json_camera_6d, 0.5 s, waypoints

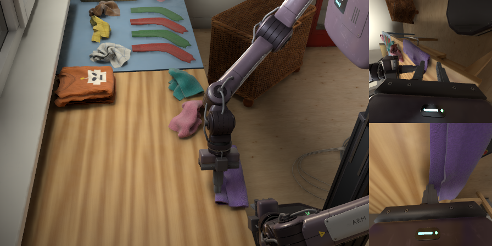R 98 193 1215, -1 94 35, 99 -4 14, 0. L 193 246 1114, -12 -1 99, 7 100 1, 30. Base. Camera 1717, 3 -76 -65
{"right": {"position": [0.098, 0.193, 1.215], "rotation": [-0.149, -0.346, 0.926, 0.989, -0.041, 0.144], "gripper": 0.000}, "left": {"position": [0.193, 0.246, 1.114], "rotation": [0.990, -0.068, 0.123, 0.067, 0.998, 0.014], "gripper": 0.030}, "base": [0.000, 0.000, 0.000]}

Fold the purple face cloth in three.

{"right": {"position": [0.116, 0.195, 1.219], "rotation": [-0.150, -0.346, 0.926, 0.989, -0.036, 0.147], "gripper": 0.000}, "left": {"position": [0.193, 0.246, 1.114], "rotation": [0.990, -0.065, 0.126, 0.064, 0.998, 0.015], "gripper": 0.030}, "base": [0.000, 0.000, 0.000]}
